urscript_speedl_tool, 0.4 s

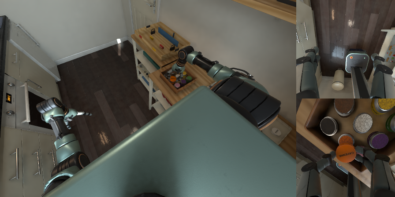R 205 626 531, -10 100 2, 97 10 -21, 47, tips 0 -32 145, 12 31 146, -12 32 146. L -479 678 197, 0 100 0, 82 0 58, 126, tips 0 75 145, 12 -74 147, -12 -74 147. Base. Camera 1574, 0 88 48, 100 0 0

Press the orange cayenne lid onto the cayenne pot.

speedl(in_tool([0.020, 0.000, 0.012, 0.02, 0.01, 0.00]), a=5) # right
rq_move(191) # right
set_thumb([0.000, 0.004, -0.002]) # right
set_index([0.000, 0.000, 0.000]) # right
set_middle([0.000, -0.003, 0.000]) # right
speedl(in_tool([0.000, 0.000, 0.000, 0.00, 0.00, 0.00]), a=5) # left
rq_move(0) # left
set_thumb([0.000, 0.000, 0.000]) # left
set_index([0.000, 0.000, 0.000]) # left
set_middle([0.000, 0.000, 0.000]) # left
set_base([0.000, 0.000, 0.000])
